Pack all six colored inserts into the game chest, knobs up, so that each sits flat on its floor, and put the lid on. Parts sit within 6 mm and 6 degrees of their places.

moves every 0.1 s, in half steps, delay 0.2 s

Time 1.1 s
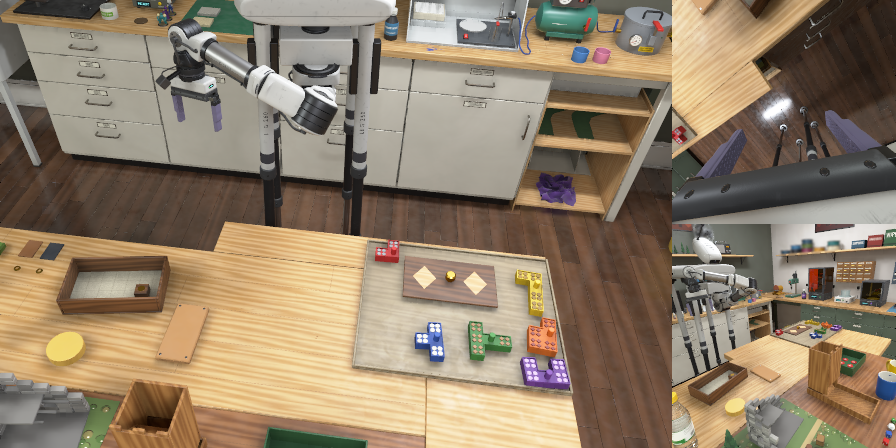C543 R421716574503599487413509548110e496683539

hold
B504500498
B515502492
B530503484
B544504476
B554504471
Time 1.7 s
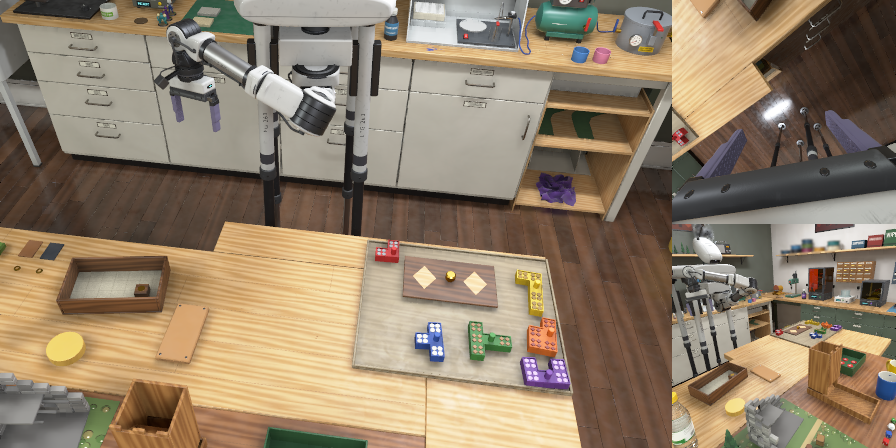C543 R419715570502599487414509550110e493683534

B560505468
B561505467
B557505469
B550504473
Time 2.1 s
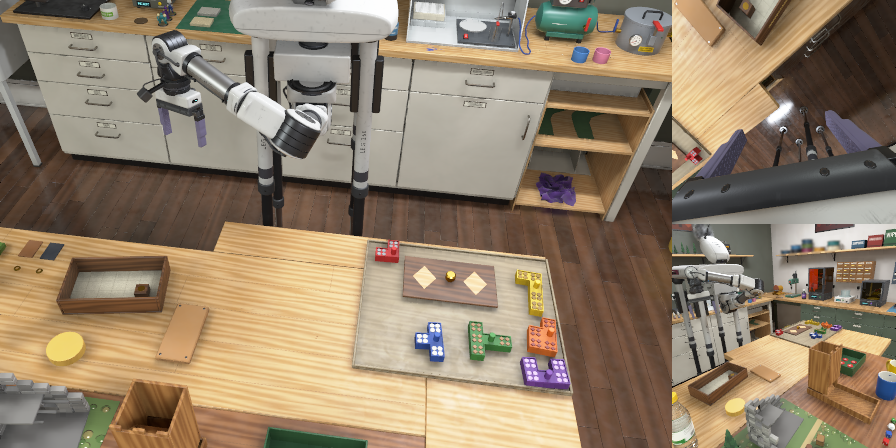C543 R412716553501599487419509558110e483683510

B539503478
B525502485
B511501494
hold
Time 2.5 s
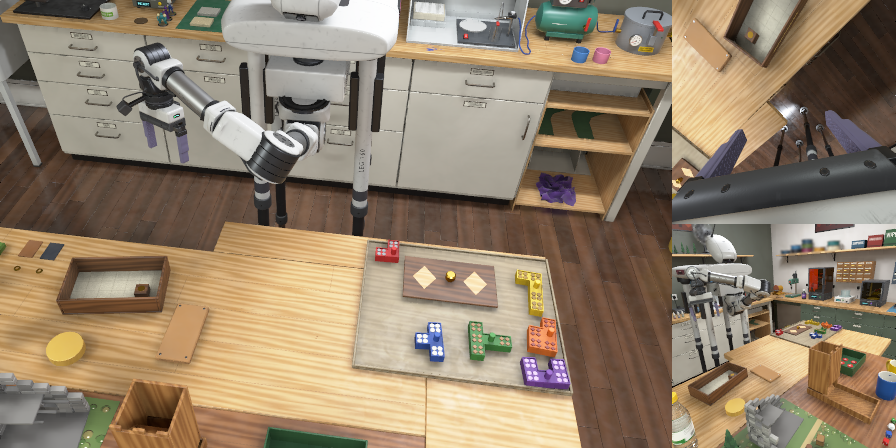C543 R406716540500599487423508563110e473683494

hold
hold
hold
hold
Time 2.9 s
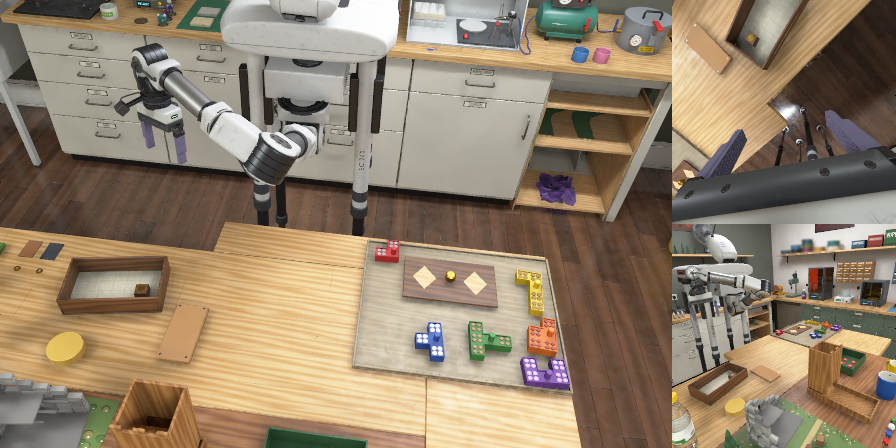C543 R406716541500599487423509563110e473683494

hold
R511502491500502500460
R524504481500502500460
R542506465501504501460e558514486
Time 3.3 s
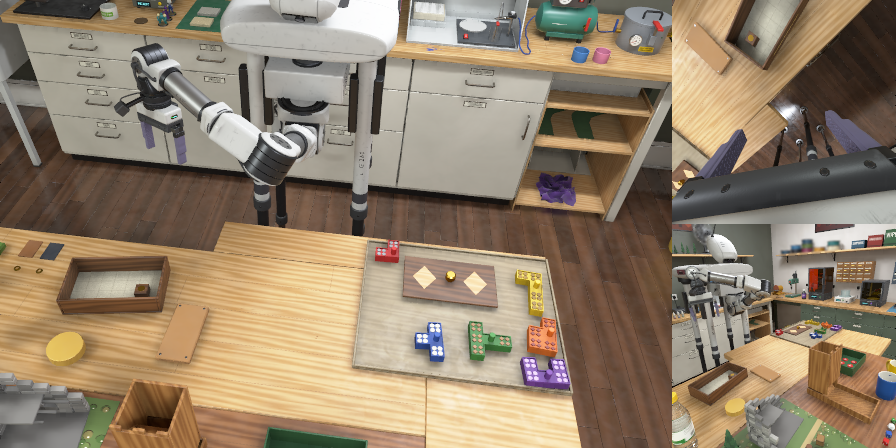C543 R407716540500599487423509564110e474684493

R556508454500506503500e590506490
R574510443499508504460e620500499
R584512439496508504460e632508504
R589512436496510504460e639516514
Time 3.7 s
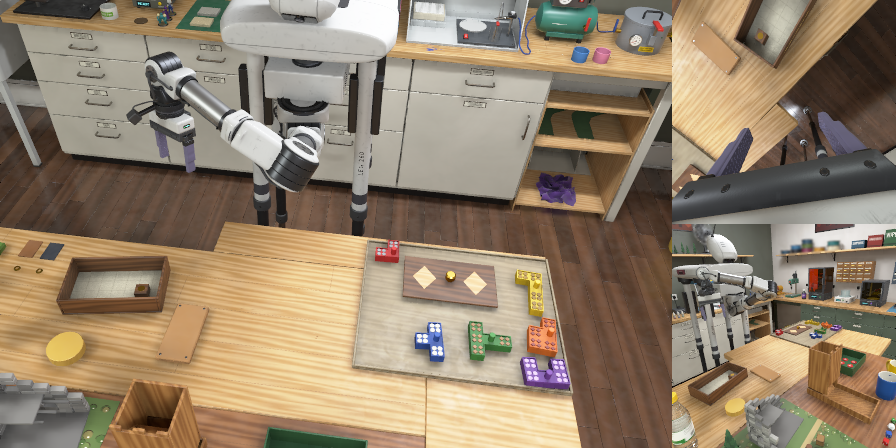C543 R418717531498599487426507567077e492685491

R592514436493512504467e642520525
R595514436492512503500e645512545
R596514440490512502500e643506562
R596514443489512500500e636508575
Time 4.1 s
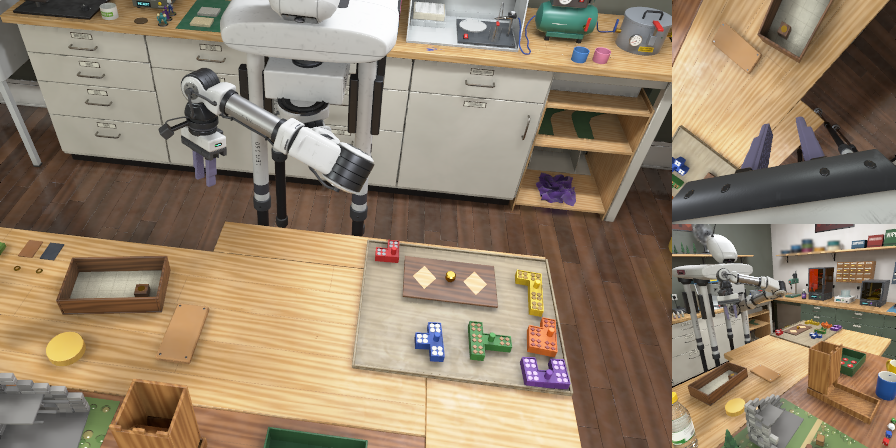C543 R437720517493598482431508572030e522689497

R598514444486512497500e623516580
R601514444486514495500e612518588
R602514448486514492500e604516597
R605514451484514490500e588522599
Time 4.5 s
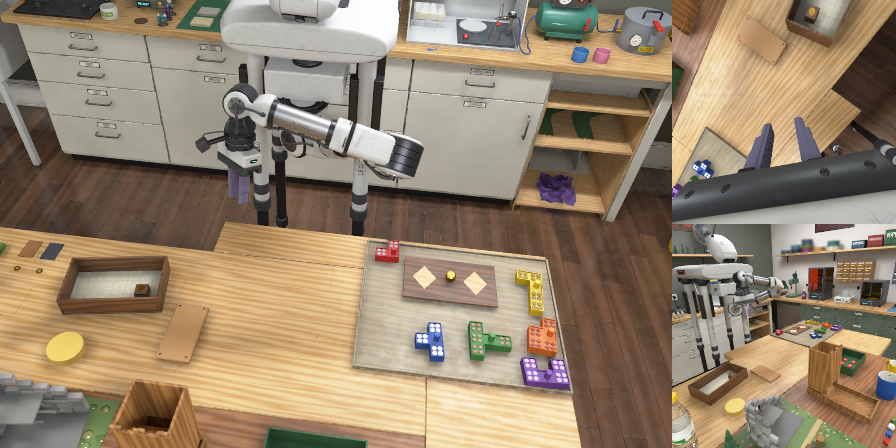C543 R457723505492596474439516577030e549692513

R605516454484514488500e578524600
R607516455487514485500e566524599
R607516458487512482500e554514602
R610516461490512479500e546514600
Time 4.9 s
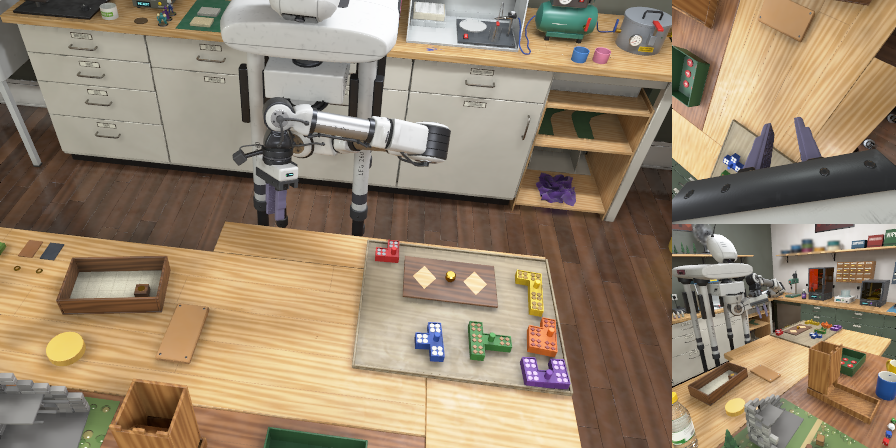C543 R479727495496593464449529581030e566697535

R611516465493514479500e537526588
R611514468495514479500
R613516469497514477500
R613516472500514477500
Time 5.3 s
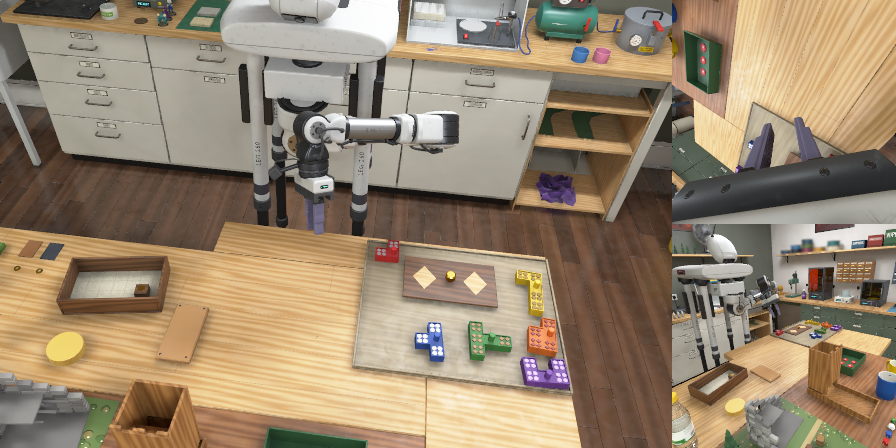C543 R502730487506591458462541583030e575703553

R611516477502512477500
R611516479507512479500
R614516482508514480500
R614516485511514483500
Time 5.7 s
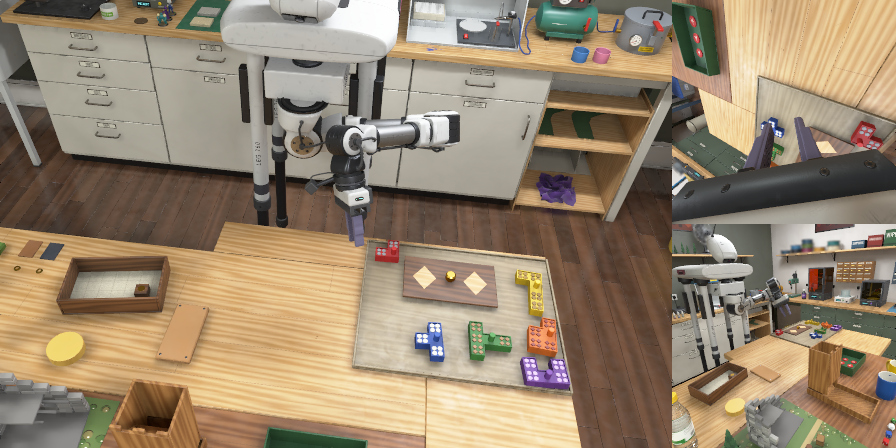C543 R526733482516590459477544587030e578710566

R613516489514512486500
R612516491515512487500
R612516494517514488500
R613514498518514493500
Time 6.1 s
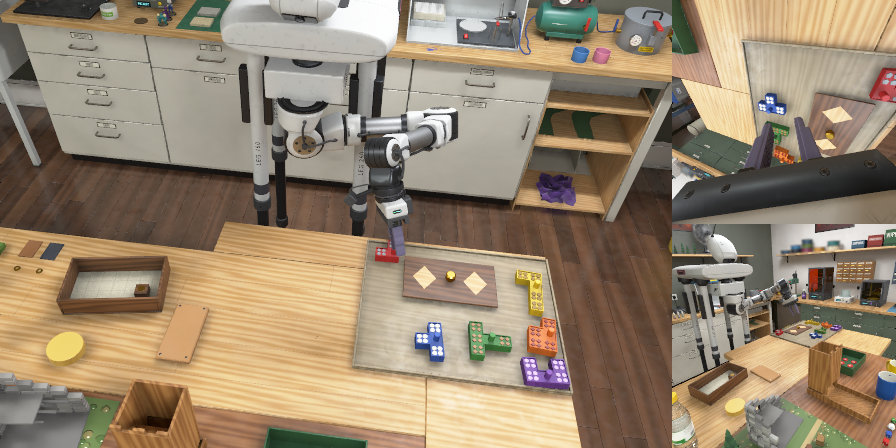C543 R550737479522591465490538592030e579713574

R610514501518512495500e500504511
R610514503518512498500e500504503
R609516505518512501500e500500497
R609514508518512504500e500498494
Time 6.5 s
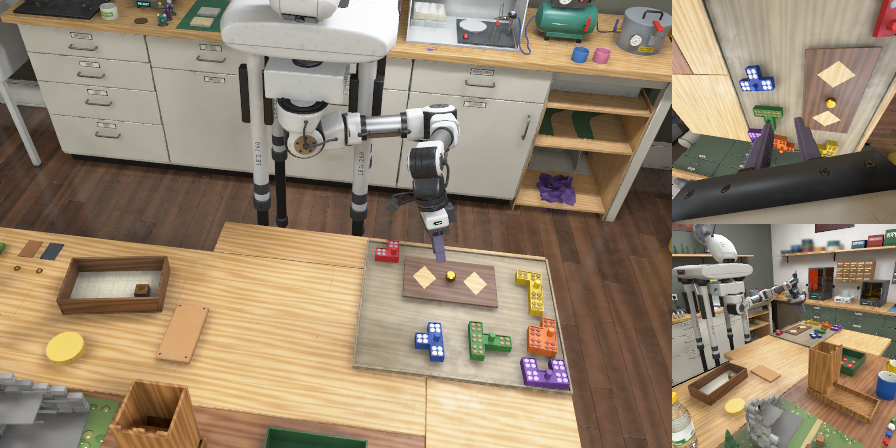C543 R570739478523594474499527596030e579713577

R609514511518514504500e500496489
R608514512519514507500e500494480
R606514513516512510500e499494475
R605518518514510511500e499498472
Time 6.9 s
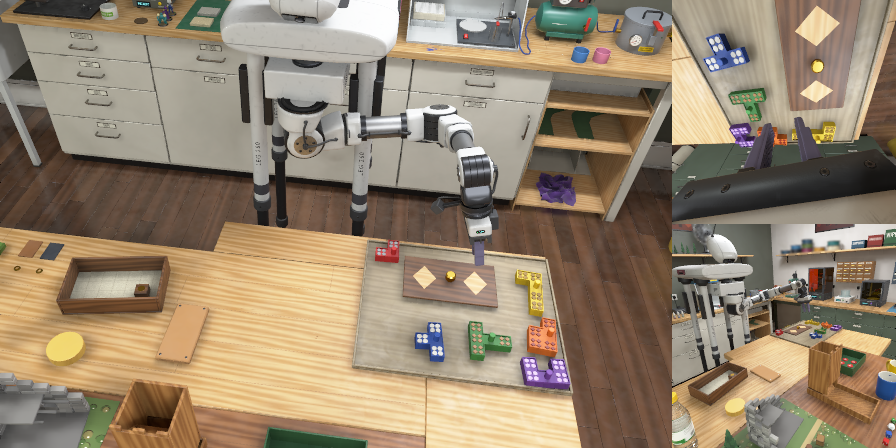C543 R597743480517598486509512599030e579713575

R604520519514510511500
R602526521512510511500
R599532521510510513500
R594542521509508511500
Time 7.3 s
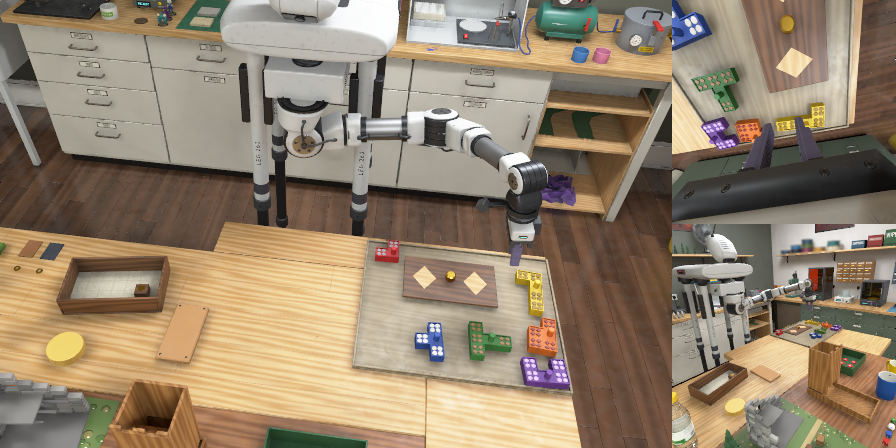C543 R619747485508600495516504599030e578712568

R587550519506508508500
R565556516503506506500
R544556509
R520546502501502501500
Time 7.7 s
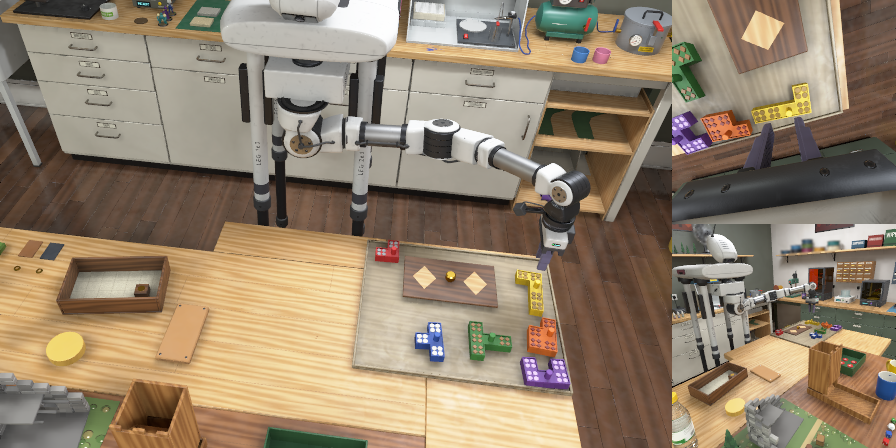C543 R637757489500600499522501598030e577714556

R507530498
R501514499
hold
hold
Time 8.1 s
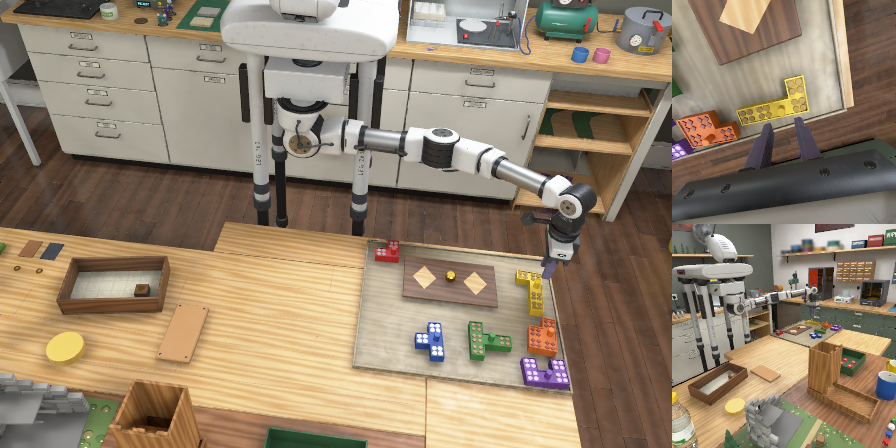C543 R640765490499600500523500597030e576717553

hold
hold
R497510497500500497500
R493520496
R490532496503498497500
